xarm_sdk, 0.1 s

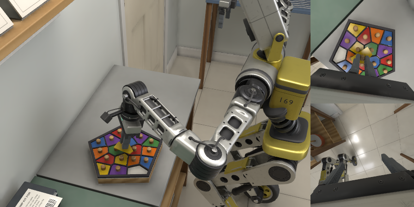R 320 -440 153, 0 0 -100, 0 -100 0, 110. L 380 460 93, 16 14 -98, 69 -73 1, 15. Base. Camera -47 1096 901, 34 -69 -64, -90 -44 0
right.set_servo_cartesian([320.3, -439.9, 152.7, -179.9, 0.0, 0.0])
right.set_gripper_position(850)
left.set_servo_cartesian([379.8, 460.3, 93.0, 179.6, -12.1, 43.6])
left.set_gripper_position(113)
base.move(0.0, 0.0, 0.0)

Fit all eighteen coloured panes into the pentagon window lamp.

right.set_servo_cartesian([320.2, -439.9, 152.5, -180.0, 0.0, 0.0])
left.set_servo_cartesian([334.8, 486.5, 92.1, 179.7, -11.6, 61.2])
left.set_gripper_position(4)
